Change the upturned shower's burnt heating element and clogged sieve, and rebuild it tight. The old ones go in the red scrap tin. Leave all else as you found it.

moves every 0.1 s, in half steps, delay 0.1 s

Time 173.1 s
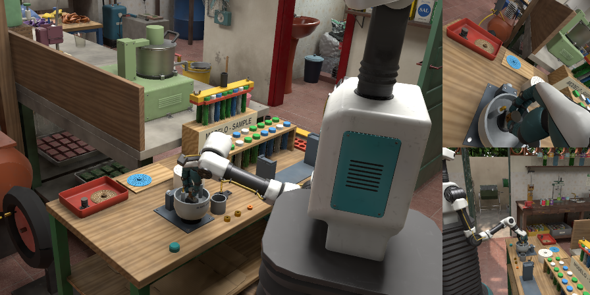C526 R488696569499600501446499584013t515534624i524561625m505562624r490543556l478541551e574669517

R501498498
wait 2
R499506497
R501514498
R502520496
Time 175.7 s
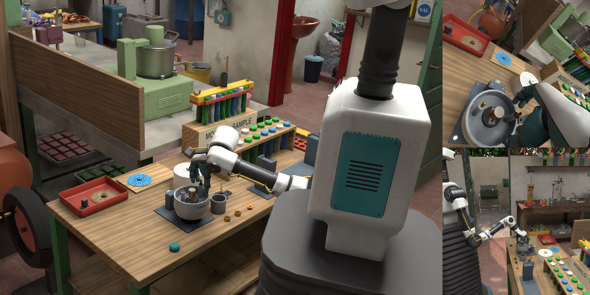C526 R497693575499600501454498589058t514510624i524583626m506583625r490541562l479539556e581666524

R563552541500526500500r500500502l500500502
R546540530500516500500
R522520516502508501500
R507508505
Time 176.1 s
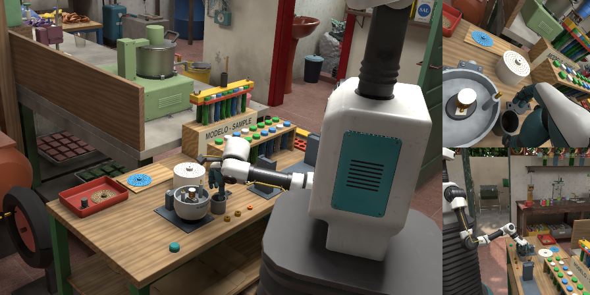C526 R510705585499600501470499595059t514510624i524583625m506584625r490540566l479539560e593663531

hold
R499498497
hold
R499510497
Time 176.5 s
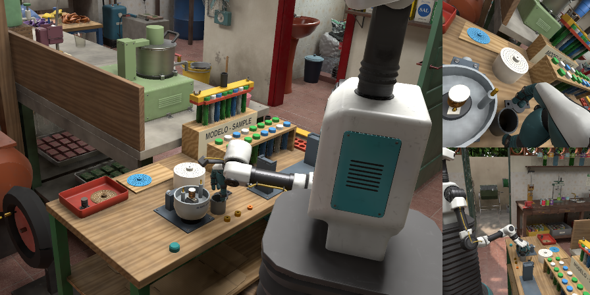C526 R510705585499600502471498596059t514510624i524583625m506584625r490540566l479539560e593663530

R499532497
R499540497t501506500i500495500m500495500
R499526497
R498508499i500495500m500495500
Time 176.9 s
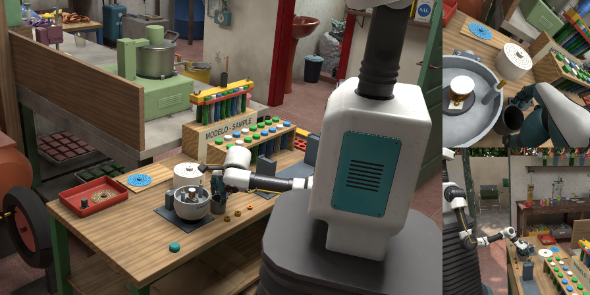C526 R510711585499600502471498596054t515513624i524581626m506581625r490540566l479539560e593664528

Rt500504500i500495500m500495500
Rt500504500i500495500m500495500
R499498497t500501500i500499500m501500500
Rt500507499i499498499m500498499r500500499l500500499
R499494497t501514498i499495499m500495499r500500497l501500497
R499474497501498498500t501518497i499492499m500492498
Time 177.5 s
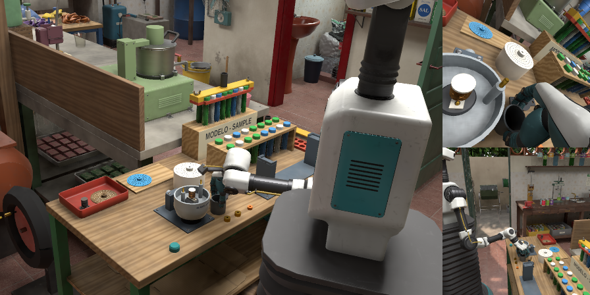C526 R510712585499600502471498596047t515515624i524577625m506578625r490540566l479539560e592664527

R499448497r500500497l501501497
R495414496500494500500t501517497i499490499m500491498r500500497l501500498
R493388495500490500500l500500498
R487372490500484500500r500500497l500500498
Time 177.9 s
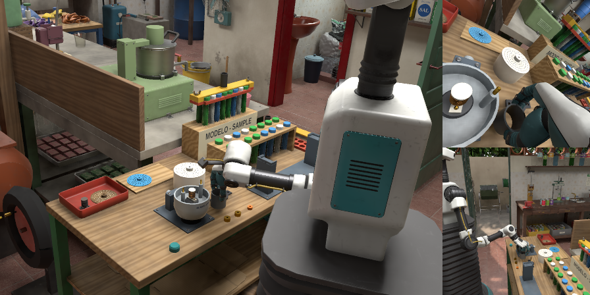C526 R510701584499600502469498595045t515517624i524577625m506577625r490540561l479540556e594661534

R480370485498484499500l500500498
R466374477498482499500r500501497l500501498
R453382467500482500500
R439412455500482500500
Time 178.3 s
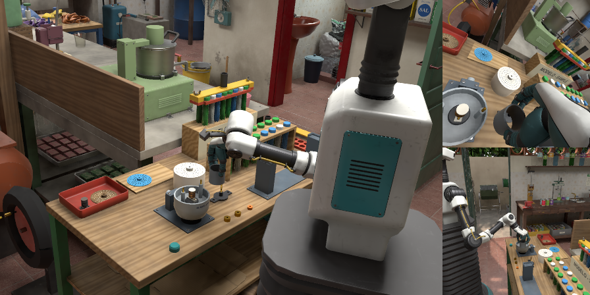C526 R506677582499600502458498591045t515517624i524576626m506577625r490540558l479540553e589656543

R428448449500486500500r499501499l500501498
R426502448498488499500
R435546453501490498500
R461584469501492498500t502517497r500501499
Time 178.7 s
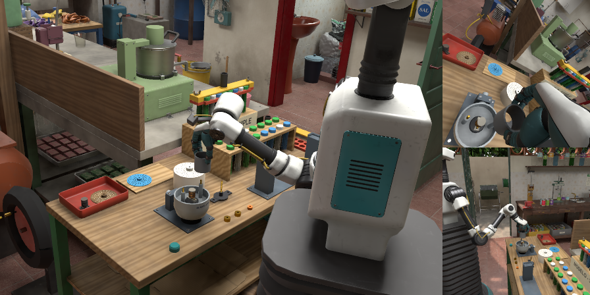C526 R494668573499600501450498587045t515517624i524576626m506577625r490541557l478541551e572663532

R485600485
R500594496
R503572499
R501538498
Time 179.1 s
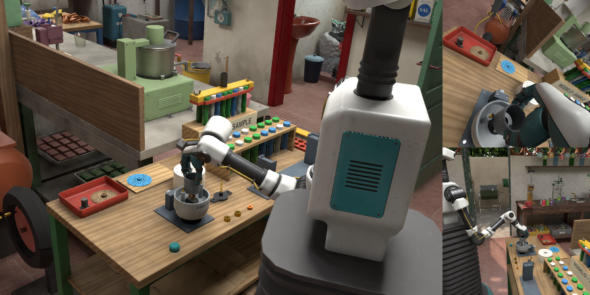C526 R489686570500600501447499585045t515517624i524576626m506577625r490542556l478541551e571668520

hold
hold
hold
hold
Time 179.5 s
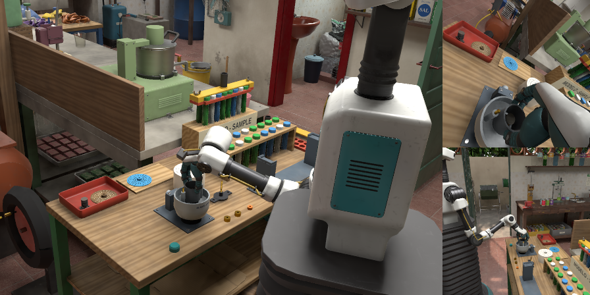C526 R489691570500600501447499585045t515517624i524576626m506577625r490542556l478541551e572668518

hold
R497498501
R497500501
R497502501
R501504498
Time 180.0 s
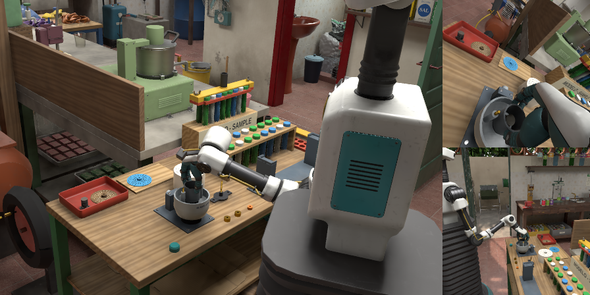C526 R488692570499600501447499585045t515517624i524576626m506577625r490542556l478541551e572668518

R501508498
R501508498
R499508497
R499506497
